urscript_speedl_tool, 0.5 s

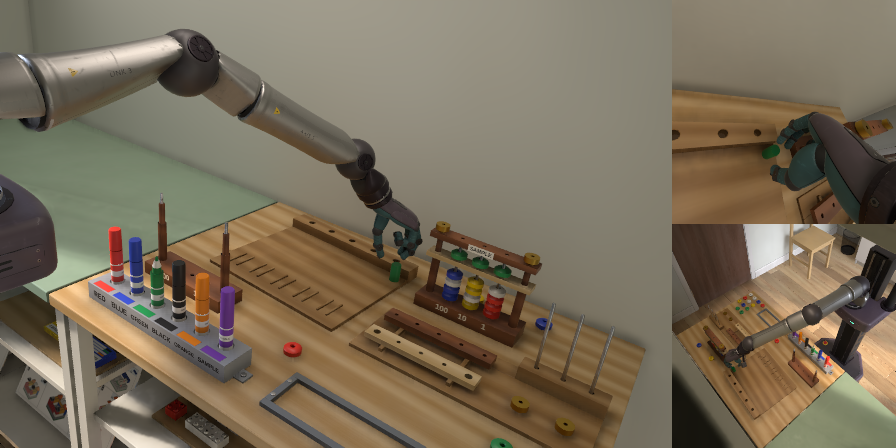R 177 538 1050, 0 100 0, 97 0 26, 33, tips 15 23 124, 24 71 126, 7 71 125, -10 40 66, -22 39 59. Base. Camera 616, 5 42 91, 99 -11 0

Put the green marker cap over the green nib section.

speedl(in_tool([0.000, 0.009, 0.004, 0.00, 0.01, 0.01]), a=5)
rq_move(167)
set_thumb([0.000, 0.000, 0.000])
set_index([0.000, 0.000, 0.000])
set_middle([0.000, 0.000, 0.000])
set_ring([0.000, 0.000, 0.000])
set_little([0.000, 0.000, 0.000])
set_base([0.000, 0.000, 0.000])
